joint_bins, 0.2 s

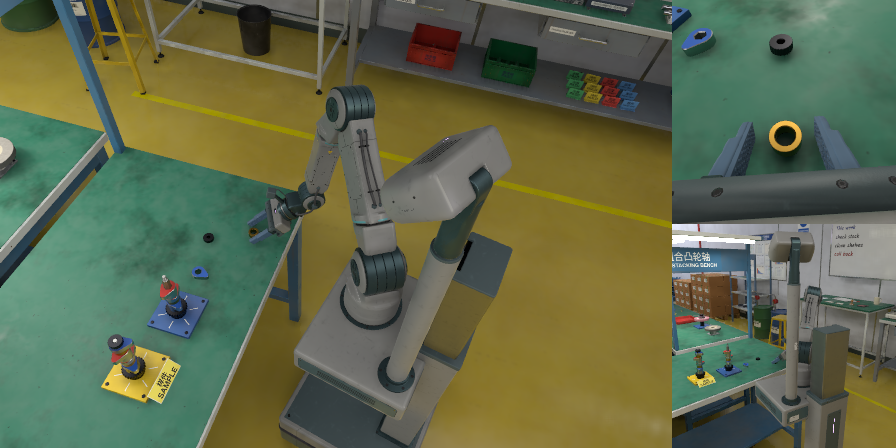R joints 48 43 16 134 103 42 2, 485 -77 19, 61 51 -61, 63 -78 -1, 57. Torso joints 542. Base. Camera -97 639 1221, 25 -57 -79, -88 -46 6

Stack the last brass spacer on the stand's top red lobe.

128 129 128 128 128 128 127 52 128 128 128 128
